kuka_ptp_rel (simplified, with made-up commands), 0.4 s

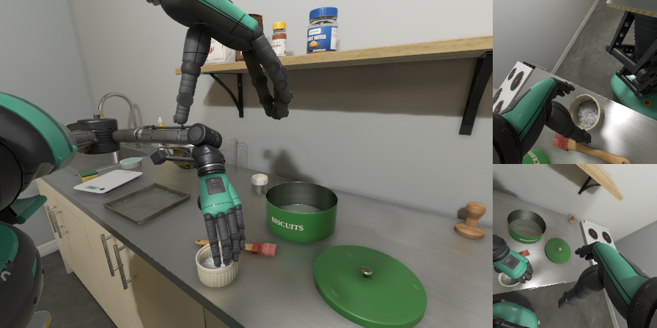R joints 142 15 -88 102 -80 92 -93, 358 71 1267, 0 0 -100, 100 0 0, 96, tips 15 -12 123, 21 106 124, 4 106 125, -13 107 122, -28 104 102. L joints 56 81 -53 127 111 -67 -50, 341 196 991, 0 2 -100, -1 100 2, 96, tips 15 11 123, 21 -104 125, 4 -105 125, -13 -105 121, -28 -102 103. Torso joints 288. Camera 286 -229 1301, 28 91 -32, 95 -31 -4

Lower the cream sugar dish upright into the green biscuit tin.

L: PTP_REL {A1 -0.93, A2 -0.07, A3 -0.55, A4 0.03, A5 -0.84, A6 0.99, A7 -0.42}
